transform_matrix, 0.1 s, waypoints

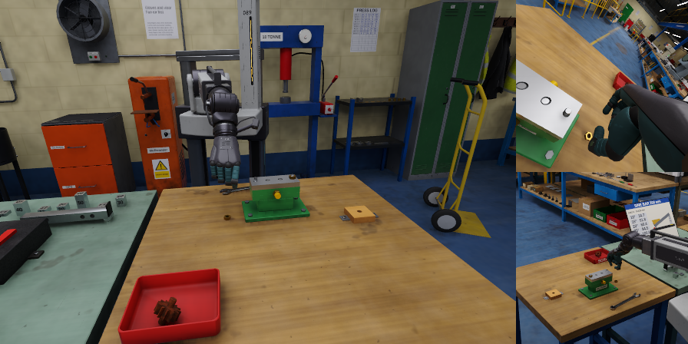R 633 241 93, -1 0 -100, 97 24 -1, 10, tips 17 27 104, 18 68 105, 7 36 87, -8 32 78, -18 32 70. Base. Camera 1295 414 394, -92 -15 -36, -15 99 -2
matrix: -0.242 0.970 -0.007 0.633 0.970 0.242 0.001 0.241 0.002 -0.006 -1.000 0.093; gripper: 0.010; thumb: 0.017 0.027 0.104; index: 0.018 0.068 0.105; middle: 0.007 0.036 0.087; ring: -0.008 0.032 0.078; little: -0.018 0.032 0.070
base: 0.000 0.000 0.000

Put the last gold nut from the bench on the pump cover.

matrix: -0.461 0.888 -0.005 0.642 0.888 0.461 -0.005 0.218 -0.002 -0.007 -1.000 0.037; thumb: 0.018 0.027 0.104; middle: 0.006 0.036 0.087; ring: -0.008 0.031 0.078; little: -0.018 0.033 0.071
base: 0.000 0.000 0.001
